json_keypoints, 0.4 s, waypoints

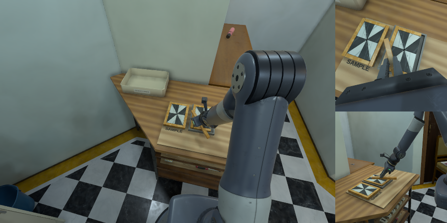R 552 85 96, 58 16 -80, 49 -85 18, 14. Base. Camera 18 167 750, 65 11 -76, 16 -99 0
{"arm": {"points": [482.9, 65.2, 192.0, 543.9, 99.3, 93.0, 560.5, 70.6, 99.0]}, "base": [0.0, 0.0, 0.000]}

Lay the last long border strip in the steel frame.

{"arm": {"points": [538.8, 20.7, 188.0, 606.0, 34.9, 88.6, 611.2, 9.1, 92.0]}, "base": [0.1, 0.1, 0.000]}
